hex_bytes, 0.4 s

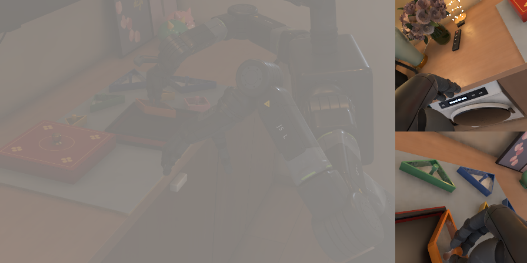R -101 757 1858, 0 100 3, -42 -2 91, 5, tips 15 36 124, 24 57 125, 6 55 125, -10 43 56, -22 42 51. L 25 594 1120, 0 100 0, 100 0 -6, 96, tips 15 12 123, 21 -106 124, 4 -106 125, -13 -107 122, -28 -104 102. Base. Camera 837, 2 42 91, 100 -4 0

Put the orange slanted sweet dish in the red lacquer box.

8078008AD800800800FFF8057BA81D80381980D7F8812806800800800800800800800800800800800800000800800800800800800800800800800800800800800800800800800
